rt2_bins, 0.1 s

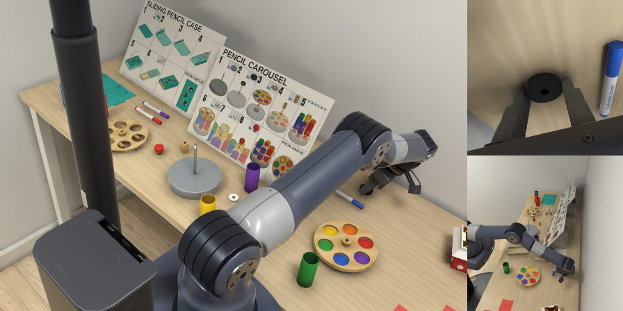R 713 19 18, -2 41 -91, -100 -3 0, 38. Base. Camera -310 -324 907, 59 50 -63, 69 -72 7

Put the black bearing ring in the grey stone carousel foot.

0 127 128 138 128 128 130 182 128 128 128
